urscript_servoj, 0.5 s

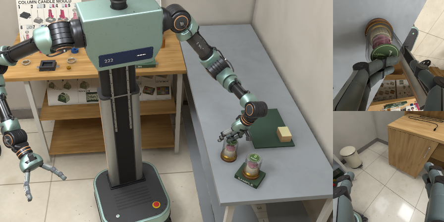R joints -47 63 101 15 15 121, 393 -417 953, 80 34 -50, 41 -91 2, 126, tips 0 -75 146, 12 74 147, -12 74 147. L joints 5 37 87 51 -110 92, 367 401 933, -30 -24 -92, 6 -97 23, 26, tips 0 50 146, 12 9 137, -12 4 143. Torso joints 865. Base. Camera 1405 -295 2140, -71 26 -65, 34 94 1
servoj([-0.8283, 1.0977, 1.7586, 0.2701, 0.2545, 2.1074]) # right
rq_move(0) # right
set_thumb([0.000, -0.075, 0.146]) # right
set_index([0.012, 0.074, 0.147]) # right
set_middle([-0.012, 0.074, 0.147]) # right
servoj([0.0853, 0.6395, 1.5121, 0.8862, -1.9233, 1.6067]) # left
rq_move(202) # left
set_thumb([0.000, 0.050, 0.146]) # left
set_index([0.012, 0.009, 0.137]) # left
set_middle([-0.012, 0.004, 0.143]) # left
set_torso([0.865])
set_base([0.000, 0.000, 0.0000])

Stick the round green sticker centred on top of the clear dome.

servoj([-0.8294, 1.0985, 1.7588, 0.2758, 0.2555, 2.1023]) # right
servoj([0.0829, 0.6633, 1.5520, 0.9230, -1.9461, 1.6389]) # left
rq_move(199) # left
set_thumb([0.000, 0.050, 0.145]) # left
set_index([0.012, 0.008, 0.138]) # left
set_middle([-0.012, 0.003, 0.144]) # left
set_base([0.000, 0.000, -0.0002])
